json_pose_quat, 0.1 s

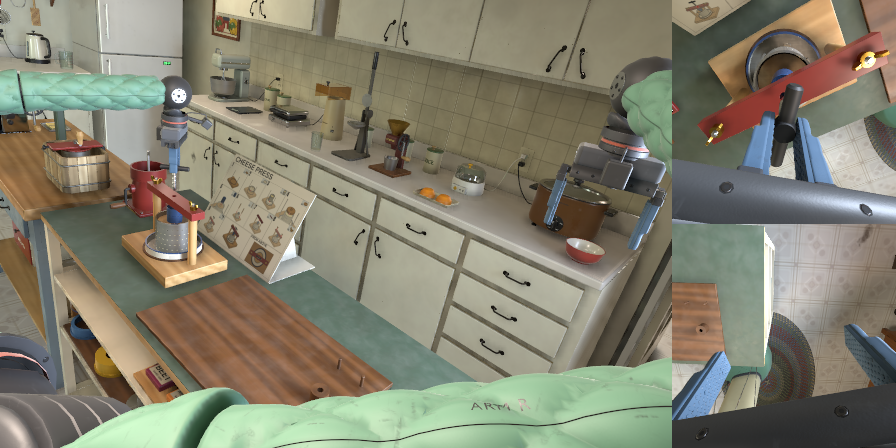R 740 -572 515, 0 0 -100, 0 -100 0, 110. L 869 447 299, 0 0 -100, -83 -55 0, 19. Base. Camera -30 -499 749, 83 38 -41, 48 -87 15
{"right": {"position": [0.740, -0.572, 0.515], "rotation": [0.002, 1.000, 0.000, 0.000], "gripper": 0.110}, "left": {"position": [0.869, 0.447, 0.299], "rotation": [0.001, -0.882, 0.472, -0.001], "gripper": 0.019}, "base": [0.000, 0.000, 0.000]}

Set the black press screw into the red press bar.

{"right": {"rotation": [0.001, 1.000, 0.000, -0.001]}, "left": {"position": [0.869, 0.447, 0.298], "rotation": [0.000, -0.883, 0.470, 0.000], "gripper": 0.000}}
